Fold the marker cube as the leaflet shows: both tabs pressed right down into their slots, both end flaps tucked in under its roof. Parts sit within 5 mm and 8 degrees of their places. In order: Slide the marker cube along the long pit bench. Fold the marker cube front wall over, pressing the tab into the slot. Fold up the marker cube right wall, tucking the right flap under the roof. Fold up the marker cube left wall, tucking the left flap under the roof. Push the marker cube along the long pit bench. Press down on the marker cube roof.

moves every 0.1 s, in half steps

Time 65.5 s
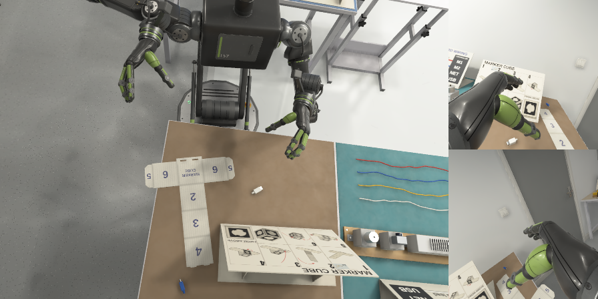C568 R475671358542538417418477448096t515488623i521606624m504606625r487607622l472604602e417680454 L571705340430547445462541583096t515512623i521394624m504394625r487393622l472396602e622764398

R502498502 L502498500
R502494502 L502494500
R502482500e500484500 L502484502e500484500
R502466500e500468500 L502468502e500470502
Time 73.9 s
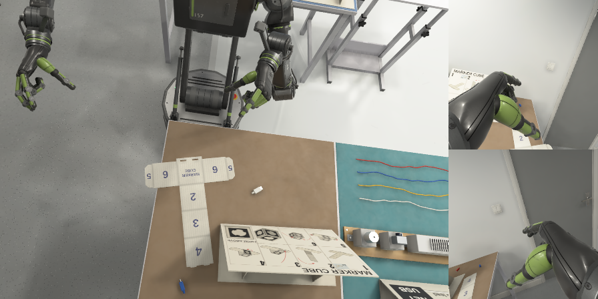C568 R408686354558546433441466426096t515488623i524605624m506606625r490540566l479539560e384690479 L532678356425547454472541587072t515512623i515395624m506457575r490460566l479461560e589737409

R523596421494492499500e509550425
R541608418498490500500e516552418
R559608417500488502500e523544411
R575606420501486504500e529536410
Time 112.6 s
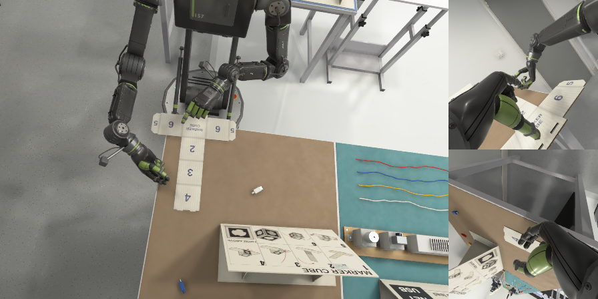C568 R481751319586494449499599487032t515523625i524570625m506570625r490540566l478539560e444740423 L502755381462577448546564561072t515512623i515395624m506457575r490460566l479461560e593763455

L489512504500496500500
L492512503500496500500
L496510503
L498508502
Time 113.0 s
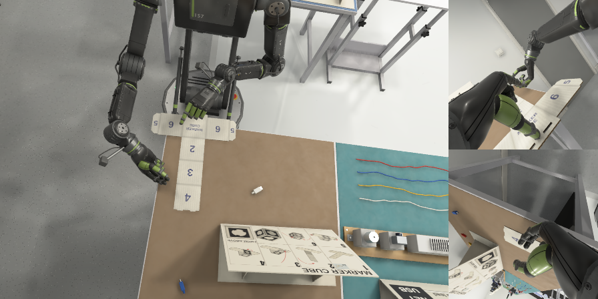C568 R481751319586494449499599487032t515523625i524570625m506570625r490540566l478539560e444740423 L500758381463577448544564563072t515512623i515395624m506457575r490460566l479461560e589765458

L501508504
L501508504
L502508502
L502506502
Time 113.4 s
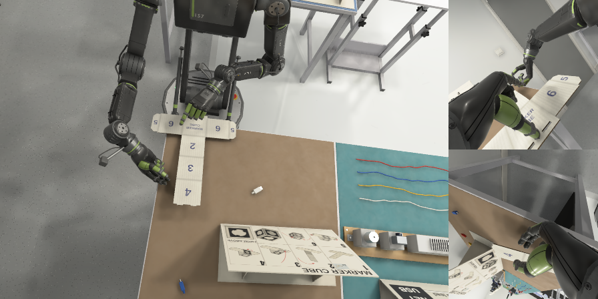C568 R481751319586494449499599487032t515523625i524570625m506570625r490540566l478539560e444740423 L500760381463577448544564563071t515512623i515395624m506457575r490460566l479461560e589765459

Lt501501500
L500500502
hold
hold
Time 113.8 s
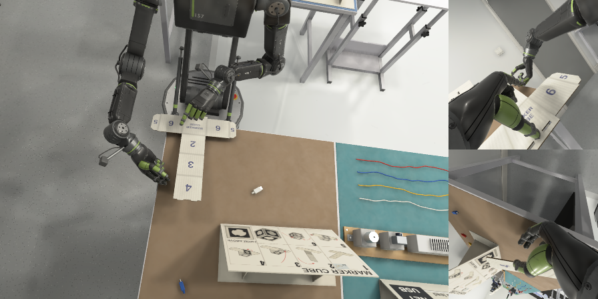C568 R481751319586494449499599487032t515523625i524570625m506570625r490540566l478539560e444740423 L500761382463577448544564563072t515512623i515395624m506457575r490460566l479461560e590765460

Lt500501500
hold
hold
hold
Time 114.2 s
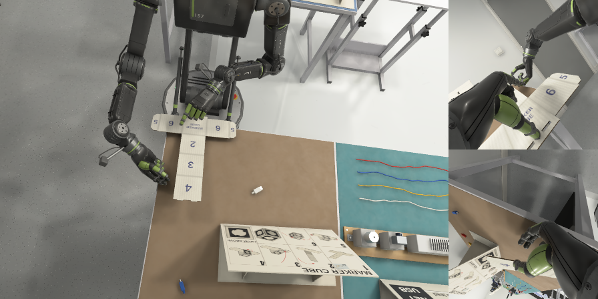C568 R481751319586494449499599487032t515523625i524570625m506570625r490540566l478539560e444740423 L500761382463577448544564563072t515512623i515395624m506457575r490460566l479461560e590765460

hold
hold
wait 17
Lt500501499
hold
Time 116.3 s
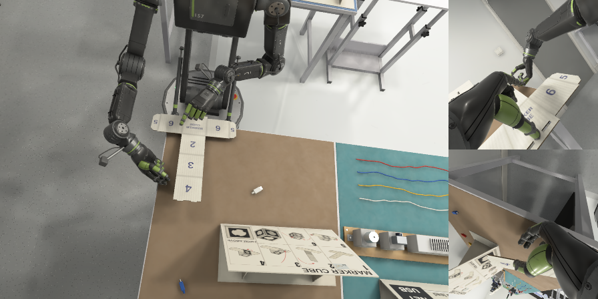C568 R481751319586494449499599487032t515523625i524570625m506570625r490540566l478539560e444740423 L500761382463577448544564563072t515512623i515395624m506457575r490460566l479461560e590765460

hold
R510490496504500499500t500502500i500498500m501498500
R521484490506500501500t500505499m500498499r500500499
R530480485506500501500t500505500i500495500m500495500
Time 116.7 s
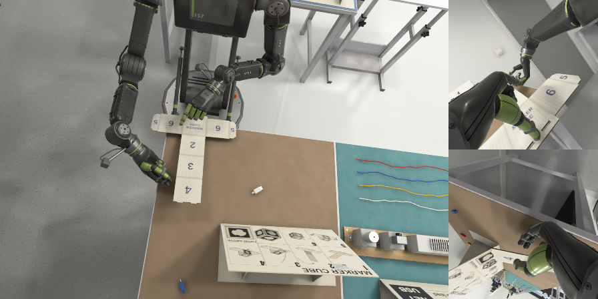C568 R484749317586496449499599490027t515526624i524568625m506568625r490540566l478539560e445738421 L500761382463577448544564563072t515513622i515395624m506457575r490460566l479461560e590765460

R531480482509500503500t500504499i500498499m500498499 Lt500502499
R533486482t500508498i500496499m500496499r500500498l501500498 Lt499503498
R532492484t500501500i500499500m500499500r500500501l501500500
R528496487t500504499i500497500m500498500r500500499l500500499
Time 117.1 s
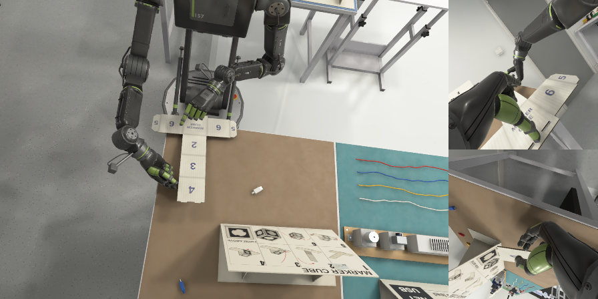C568 R491748313586498449498600493019t515531623i524565625m506565625r490540565l479539559e450733416 L500761381463577448544564563075t515515621i515395624m506457575r490460566l479461560e589765460

R521496490t500497501i500499500m500500501r500500501l500500501
R511496496t500502500m500499500
Rt500496501i500501500m500501500
R500498502t500503500i500499500m500498500
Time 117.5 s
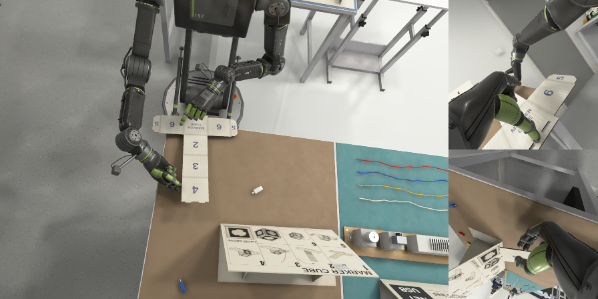C568 R493747312586498449498600493019t515530624i524564625m506565625r490540566l479539559e452732415 L500761382463577448544564563075t514515620i515395624m506457575r490460566l479461560e589765460

Rt500502501i500497501m500496501
Lt500501500
Rt500503500i500496500m500495500 Lt501498502
Rt500505500i500494500m500494500 Lt501497502
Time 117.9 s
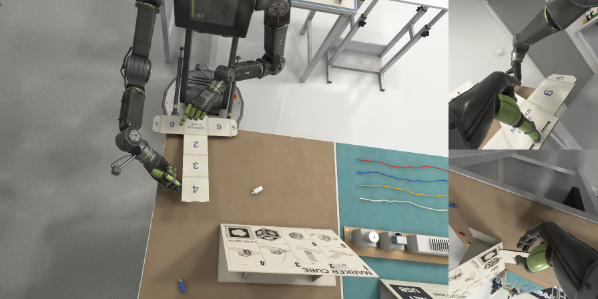C568 R493747312586498449498600493011t515534624i524560625m506560626r490540566l479539559e452732415 L500761382463577448544564563074t515515621i515395624m506457575r490460566l479461560e590765460

Ri500494500m500494500 Lt501497502
Rt500504500i500495500m500494500
Rt500504500i500494500m500494500
Rt500504500i500495500
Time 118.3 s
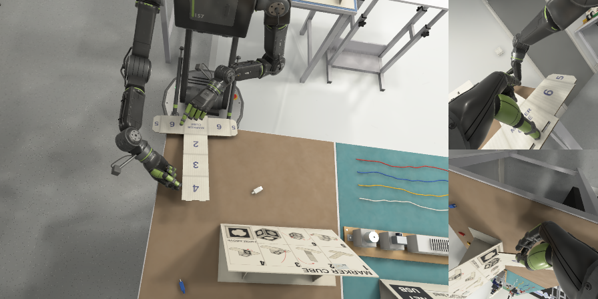C568 R493747312586498449498600493000t515539624i524554626m506552626r490540566l479539559e452732415 L500761382463577448544564563072t516512623i515395624m506457575r490460566l479461560e590765460

Rt500504500m500497499
Rt500502499i499497499m500498499
Rt500507498i499495498m500496498r500500499l500500499
Rt501512495i498493497m499494497r500500497l500500497
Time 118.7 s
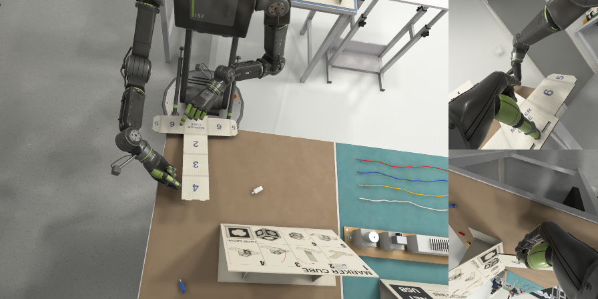C568 R493747312586498449498600493000t515541624i524550625m506550625r490540565l479539559e452732415 L500761382463577448544564563072t516512623i515395624m506457575r490460566l479461560e590765460

Rt500505499i500498499m500498499l501500497
Rt500503499r500500497
Rr500500497l501501498
Rr500501498l500501498
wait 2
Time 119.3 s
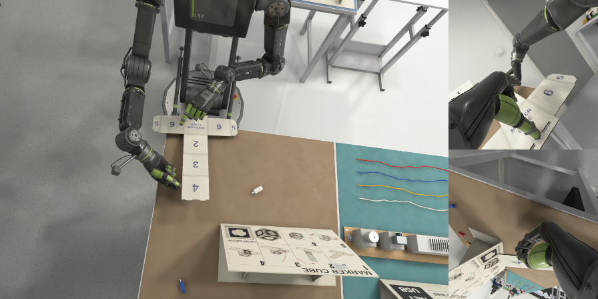C568 R493747312586498449498600493000t515541624i524550625m506550625r490541561l479540555e451732415 L500761382463577448544564563072t516512623i515395624m506457575r490460566l479461560e590765460

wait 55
R497498505t500503499m500499499
R493498505t500496500i501505501m500506500r500500501l500500501
R495498505t500486500i501514501m501516501r500500502l500500503
Rt500481500i500518500m501520501
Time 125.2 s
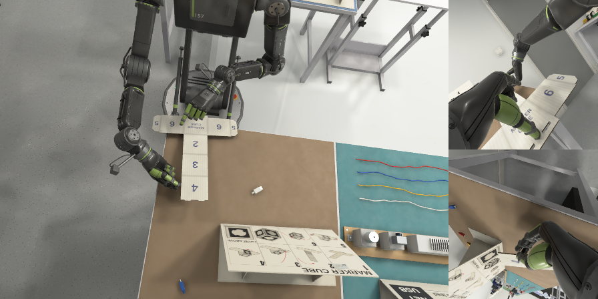C568 R491747312586498449498600493002t515538624i525555626m507556625r491541562l479540556e451732415 L500761382463577448544564563072t516512623i515395624m506457575r490460566l479461560e590765460

R511496504498494500500i500512499m500516500r500500502
R521494504498490502500i499510499r500500502l500500502
R527492501498490502500i499505500 Lt499500500
R526494498498492502500r499500502l500499501
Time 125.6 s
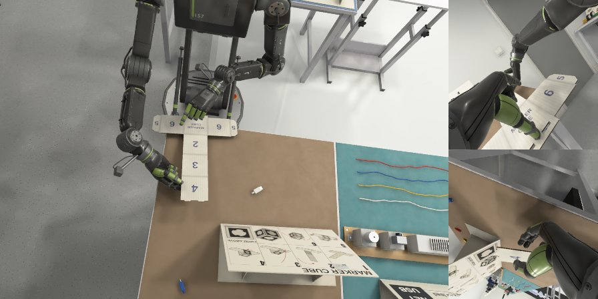C568 R495747313589499454497600492033t515523624i524570625m507572625r491541564l478540559e452731414 L500761382463577448544564563072t515512623i515395624m506457575r490460566l479461560e590765460

R524496496498496502500
R521498494
Rr500500501l501499501
R504496499
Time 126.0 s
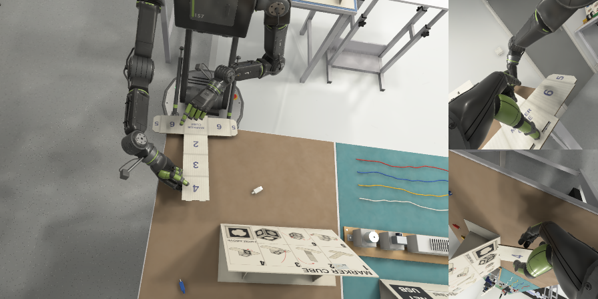C568 R499747311589499455496600491034t515522624i523571625m507572625r490540565l478539559e455728412 L500761382463577448544564563072t515512623i515395624m506457575r490460566l479461560e589765460

hold
hold
Lt500500499
hold
hold
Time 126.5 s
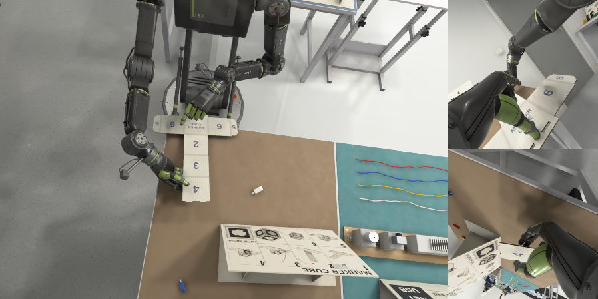C568 R499747311589499455496600491034t515522624i523571625m507572625r490540566l479539560e455728412 L500761382463577448544564563072t515512622i515395624m506457575r490460566l479461560e589765460

hold
Lt500500501
Lt500501501
hold
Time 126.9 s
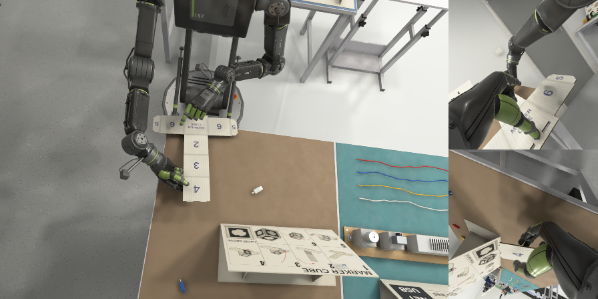C568 R499747311589499455496600491034t515522624i523571625m507572625r490540566l479539560e455728412 L500761382463577448544564563072t515512623i515395624m506457575r490460566l479461560e590765460

hold
hold
hold
Lt500499500
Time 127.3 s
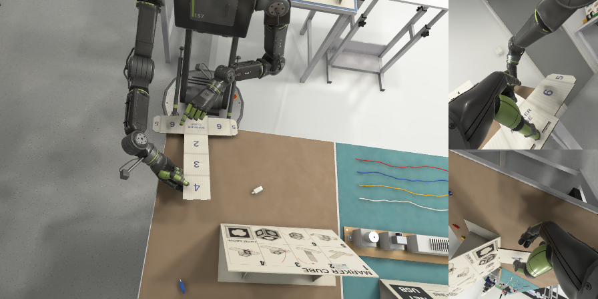C568 R499747311589499455496600491034t515522624i523571625m507572625r490540566l479539560e455728412 L500761382463577448544564563072t515513623i515395624m506457575r490460566l479461560e590765460

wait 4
Lt501499500
hold
hold
Lt500500501
hold
